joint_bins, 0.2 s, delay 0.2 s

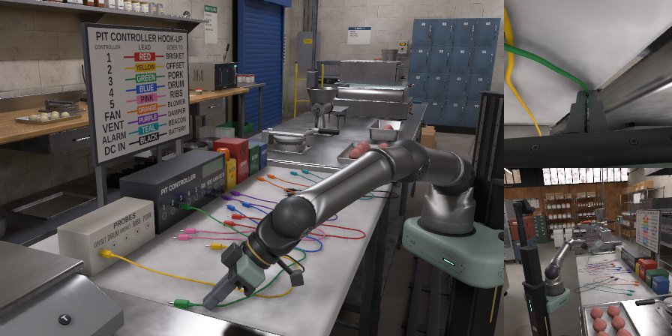R joints -28 68 -20 38 -14 44 52, 855 214 17, 64 -22 -74, 33 94 0, 2. Torso joints 430. Camera 1083 930 478, -38 -89 -26, -92 39 1

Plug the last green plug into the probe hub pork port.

126 109 123 162 126 116 132 0 128
